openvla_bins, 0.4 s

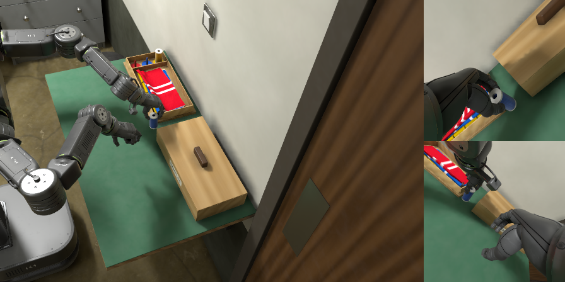R -294 2 1479, -11 62 78, 91 -26 33, 45, tips 13 11 104, 20 68 105, 5 68 106, -8 34 55, -18 33 50. L -221 -94 1649, -7 60 80, -92 27 -28, 24, tips 13 -19 104, 20 -56 105, 5 -55 105, -8 -35 48, -18 -34 43. Base. Camera 1335, 11 -62 -78

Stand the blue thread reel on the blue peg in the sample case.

128 128 128 128 128 128 143 128 128 128 128 128 128 128 128 128 128 128 128 128 128 128 117 63 163 122 151 157 30 128 128 128 128 128 128 128 128 128 128 128 128 128 127 127 128 128 128
